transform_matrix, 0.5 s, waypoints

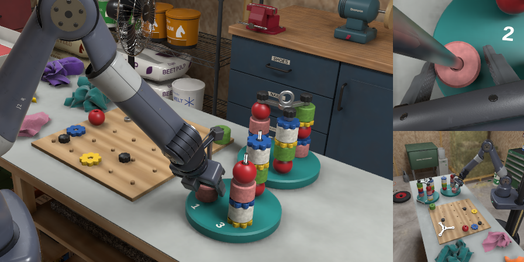R 569 -44 59, 50 33 -80, 55 -84 0, 66. Base. Camera 49 -909 719, 43 78 -45, 88 -47 4
matrix: 0.669 0.547 0.503 0.569 0.438 -0.837 0.329 -0.044 0.601 0.000 -0.800 0.059; gripper: 0.066
base: 0.000 0.000 0.000

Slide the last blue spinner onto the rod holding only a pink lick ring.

matrix: 0.669 0.547 0.504 0.557 0.437 -0.837 0.329 -0.051 0.601 0.000 -0.799 0.076; gripper: 0.071
